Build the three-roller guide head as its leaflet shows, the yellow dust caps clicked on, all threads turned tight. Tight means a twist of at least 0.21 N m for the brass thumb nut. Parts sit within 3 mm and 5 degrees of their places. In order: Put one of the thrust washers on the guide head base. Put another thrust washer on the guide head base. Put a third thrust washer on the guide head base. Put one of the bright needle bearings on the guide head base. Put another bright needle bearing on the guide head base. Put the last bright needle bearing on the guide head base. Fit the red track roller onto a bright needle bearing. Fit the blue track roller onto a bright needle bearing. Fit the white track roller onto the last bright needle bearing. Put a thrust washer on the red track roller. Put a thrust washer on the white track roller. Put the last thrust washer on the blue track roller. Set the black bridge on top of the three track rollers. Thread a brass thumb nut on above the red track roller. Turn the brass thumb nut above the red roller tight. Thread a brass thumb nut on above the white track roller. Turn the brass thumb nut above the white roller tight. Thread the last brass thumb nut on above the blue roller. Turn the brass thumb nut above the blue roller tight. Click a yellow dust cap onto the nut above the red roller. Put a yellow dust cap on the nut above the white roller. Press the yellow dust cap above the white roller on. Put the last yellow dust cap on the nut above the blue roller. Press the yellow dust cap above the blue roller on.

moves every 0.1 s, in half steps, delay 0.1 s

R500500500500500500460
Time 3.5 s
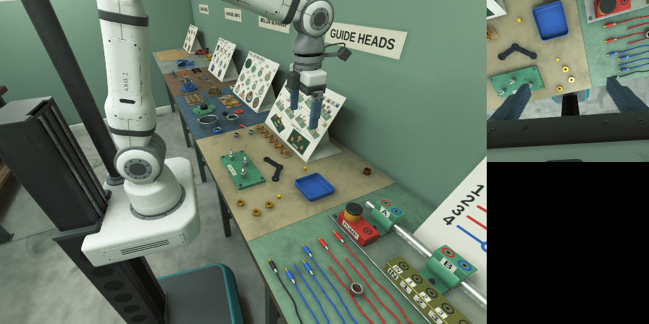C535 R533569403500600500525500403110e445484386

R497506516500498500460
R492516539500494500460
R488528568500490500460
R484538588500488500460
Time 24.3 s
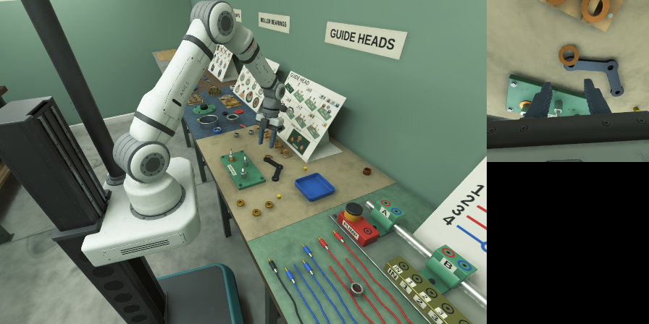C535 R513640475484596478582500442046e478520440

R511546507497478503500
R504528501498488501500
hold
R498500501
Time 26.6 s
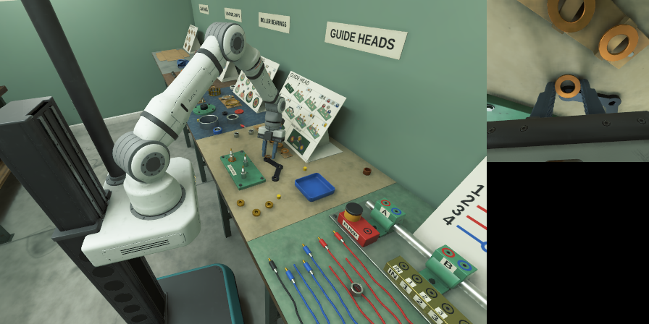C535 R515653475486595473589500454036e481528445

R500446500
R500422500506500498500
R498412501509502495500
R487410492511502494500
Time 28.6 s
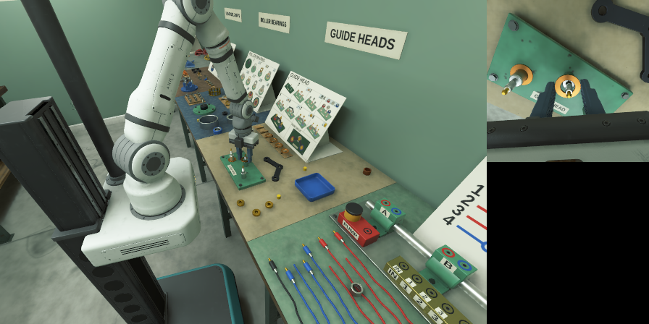C535 R489643458500600500588500452036e463501427

R503504501
R505508502
R504510501
R500508500
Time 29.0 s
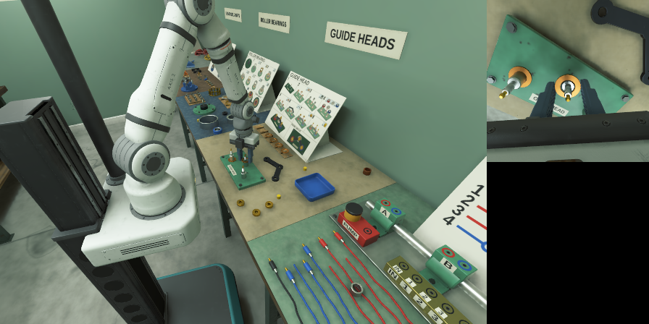C535 R490645458500600500588500452036e464502428

R497504499
R497506497
R499510498
R500516500
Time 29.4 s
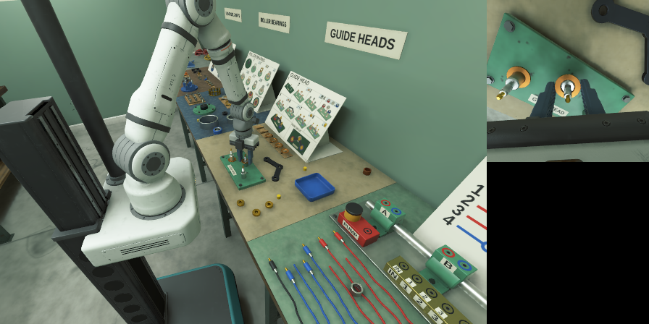C535 R490646458500600500588500452036e465503429

R500520500
R500522500
R500516500
hold
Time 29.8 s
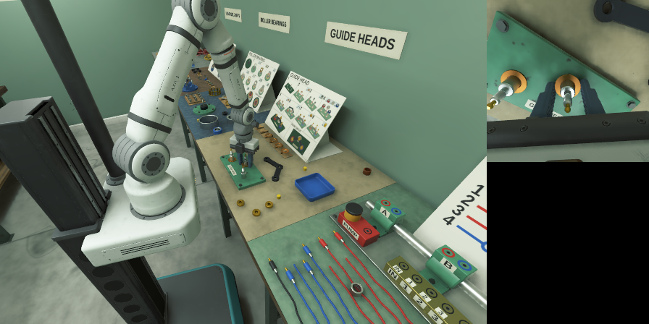C535 R490651458500600500588500452036e467506431

hold
R500498500499500498510
R500500500500500500509
hold
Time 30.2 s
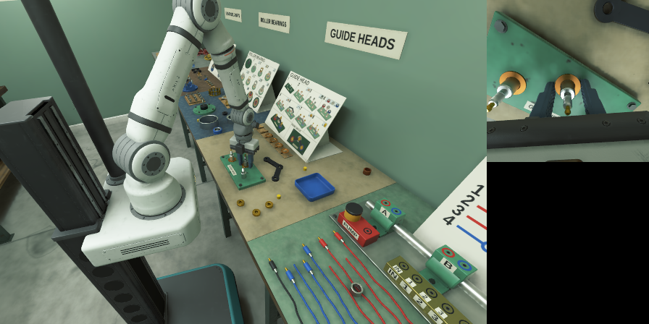C535 R490651458500600500588500452046e467506431

hold
R500494500
R500474500
R500450500
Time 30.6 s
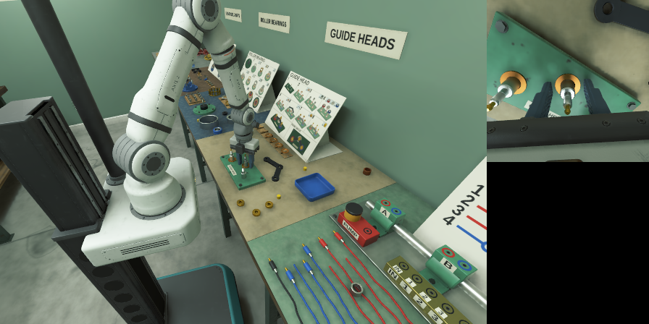C535 R490648458500600500588500452045e466504430

R500428500501502497500
R501416502
R506416513500504500500
R515424531
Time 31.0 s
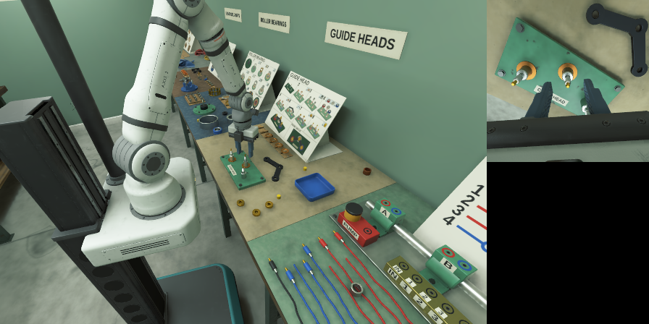C535 R490632459501600501587500450045e457495420

R527448558498502501500
R537472582498504501500
R544492597
R548498600500504500500
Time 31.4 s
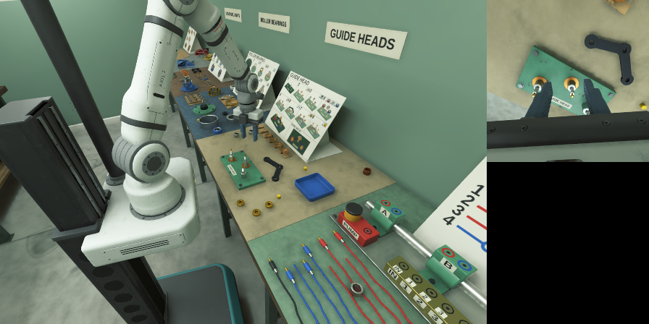C535 R497624475500600499586500448045e458498424

R547500598
R545500599502502499500
R547502598502504499500
R547502598
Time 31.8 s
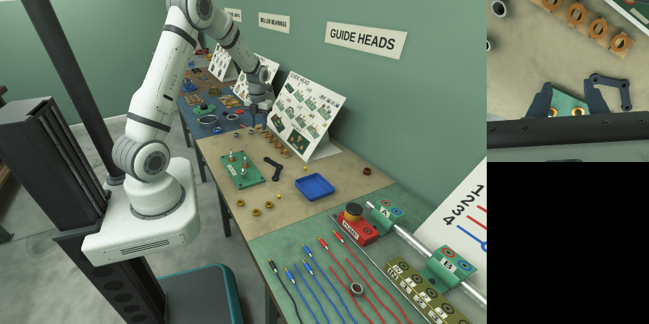C535 R507624496500600500584500446045e464508437

R544508597502502499500
R543518593502504499500
R538538578
R529556558500502500500
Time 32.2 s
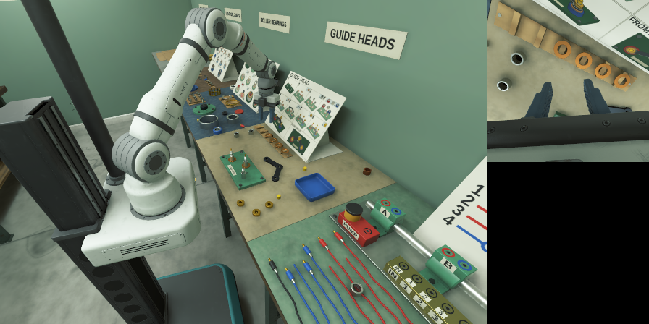C535 R516628515500600500583500444045e470523449

R516570533500502500500
R505574515501504497500
R501566504
R500550500502500499500
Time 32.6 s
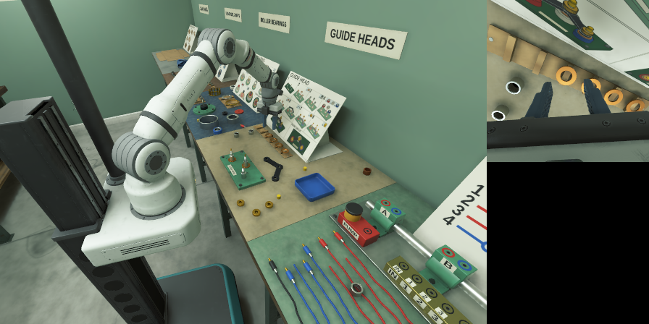C535 R518643520500600499582499443045e474534455

R499526498
hold
hold
R500500500
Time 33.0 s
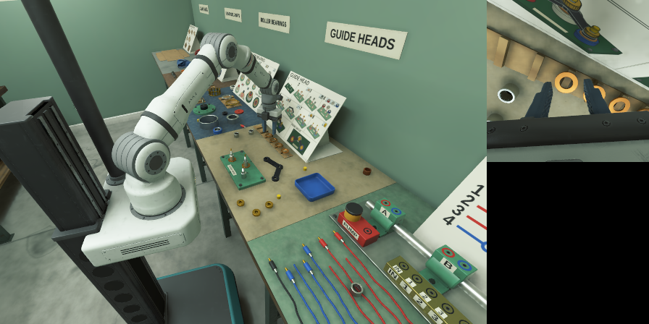C535 R518646520500600500582500443045e475536456

R500502500
R498510501
R496518499
R496520501
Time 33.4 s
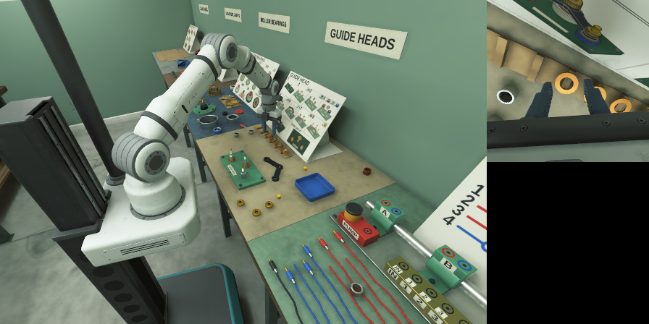C535 R518649520500600500582500443045e475537456

R498516501
hold
R499504498
R500500500500500500480
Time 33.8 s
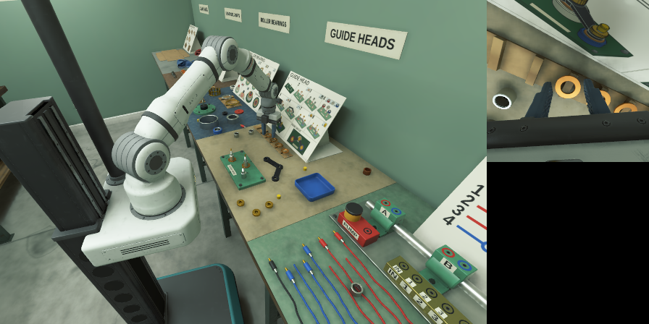C535 R518651520500600500582500443045e475538457

R500500500
hold
hold
hold
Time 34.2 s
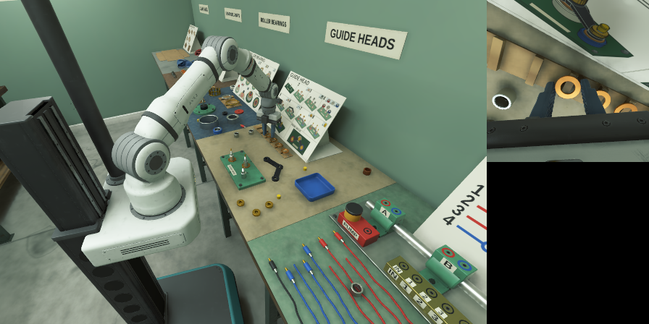C535 R518651520500600500582500443036e475538457

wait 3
R500474500
R500444500
R499418498
R495410493
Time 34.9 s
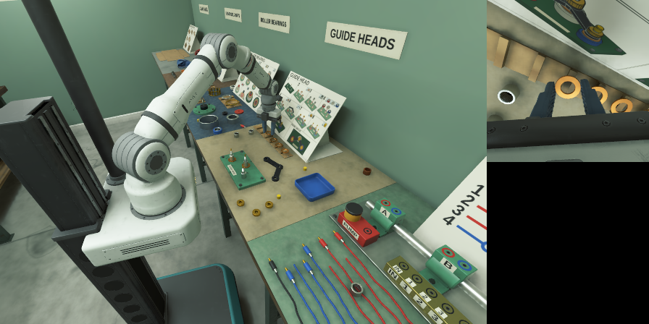C535 R518643520500600500582500443036e473532454

R489414474500502500500
R480426450
R471448423
R465472404
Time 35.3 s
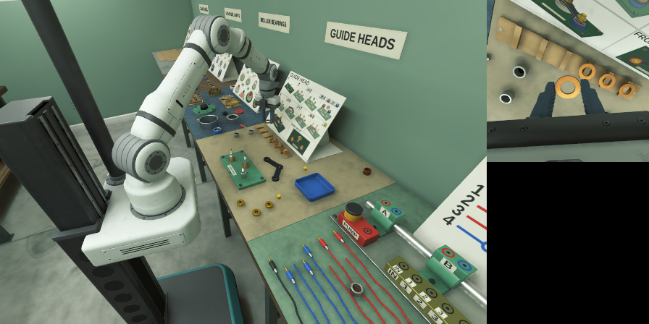C535 R515626512501600501582500442036e468517445

R461490395
R461496393
R461498393498502501500
R461498393
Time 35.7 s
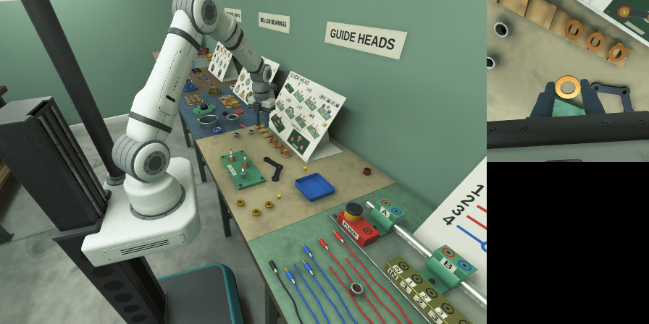C535 R507624490501600501581500442036e463504431

R461500393
R461500393
R461498395
R459500396
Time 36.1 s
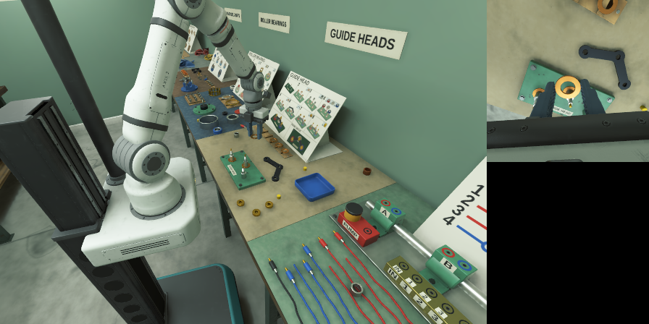C535 R498624467501600500581500441036e457495419

R459504396
R463510399498502501500
R468528414
R476548436
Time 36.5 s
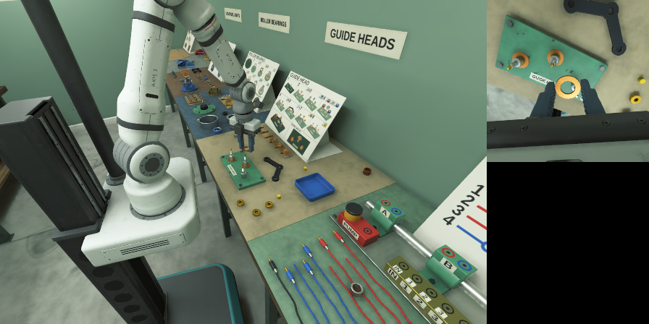C535 R490626445501600500581500441036e453490409

R488562466
R497564491
R500556500
R500542500
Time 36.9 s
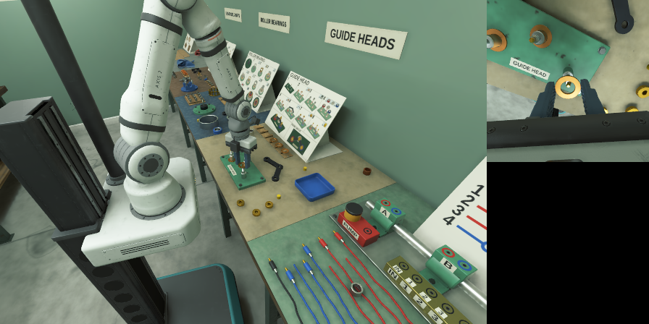C535 R488639439500600499581499441036e462495416

R500522500
R500506500
hold
hold
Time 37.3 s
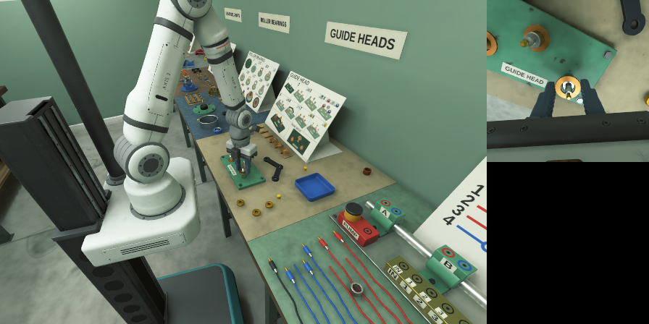C535 R488643439501600499581499441036e464497418

R503504501
R503510501
R503510501
R503506501
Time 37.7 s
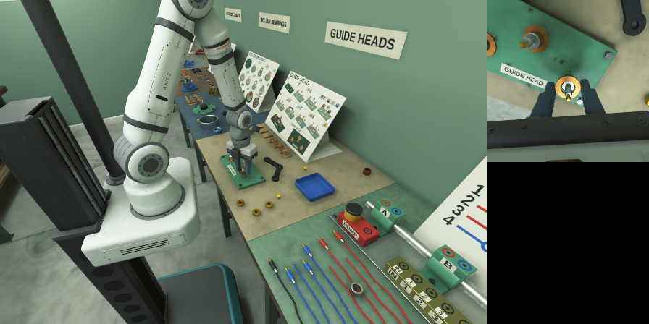C535 R488645439500600499580499441036e465498419

R499504498
R497506497
R497510497
R499514498
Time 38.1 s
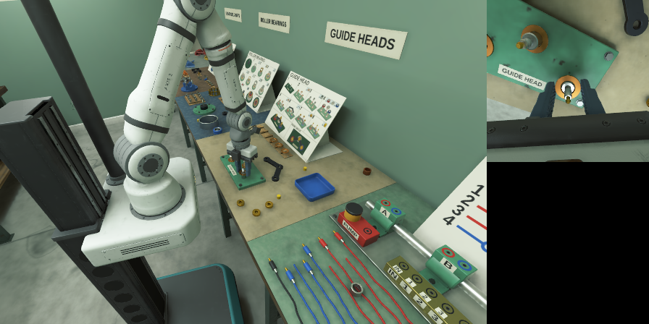C535 R488646439501600500580499441036e466499419

R500522500
R500524500
R500516500
hold
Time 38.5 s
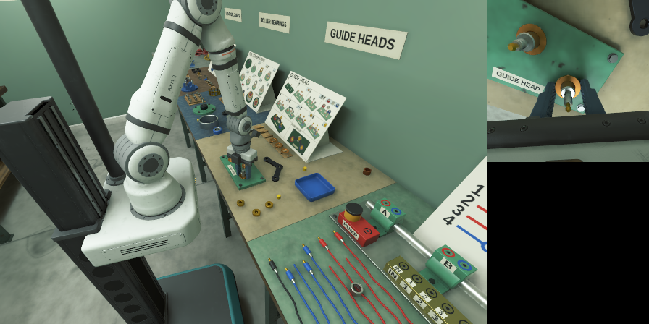C535 R488650439500600499580499441036e469502422

hold
hold
R500500500501500502510
R500500500501500502509
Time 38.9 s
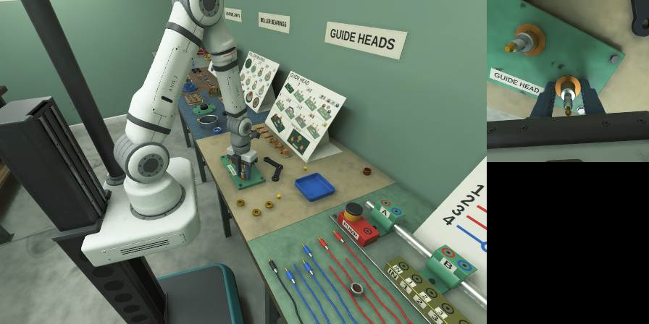C535 R488651439500600499580499441036e469502422

hold
hold
R500496500
R500474500
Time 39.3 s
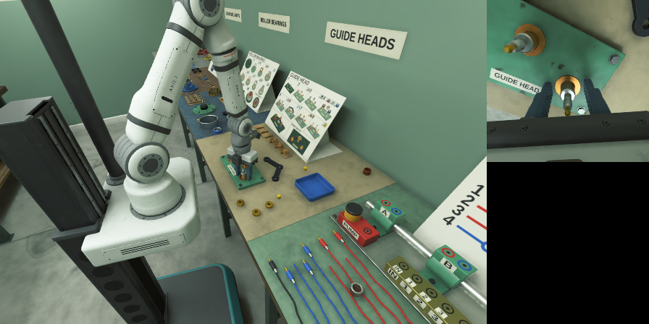C535 R488651439500600500580500441045e469502422

R500448500
R498424501
R499412503499500498495
R498414520
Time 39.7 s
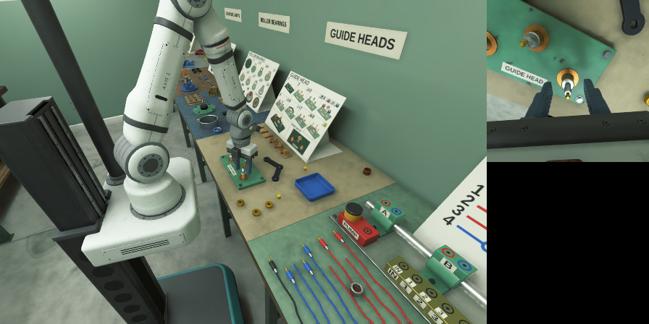C535 R488638439500600500580500441045e458493412

R495426540
R493452570
R489476597
R488494610
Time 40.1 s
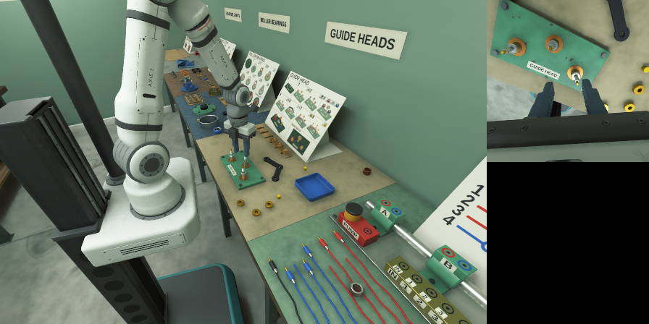C535 R487624450501600500580499441040e450490412

R486500611
R486500611
R486500611
R486502613
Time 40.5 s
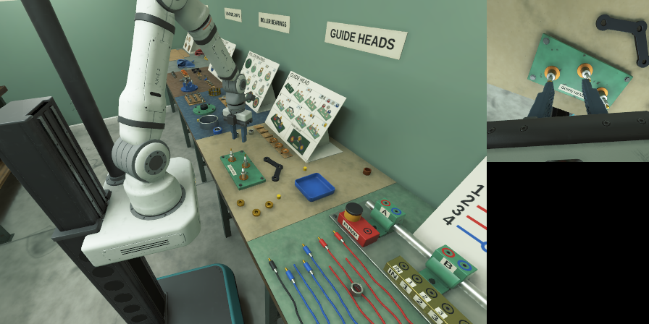C535 R483624474501600499581499441040e451495425

R486502613
R486502611
R486500611
R486502611
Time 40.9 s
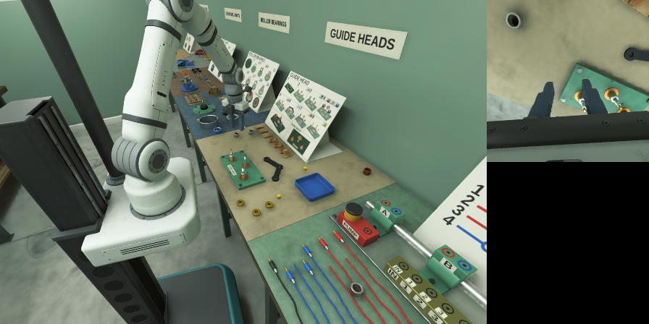C535 R480624498500600499580499441040e450503438

R487508608
R488526599
R489546584
R494564555
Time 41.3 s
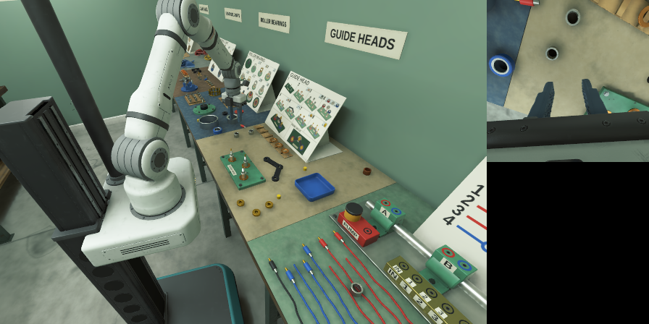C535 R477628520500600499581499441040e451515452

R497574529
R499568509
R500552500
R499528498
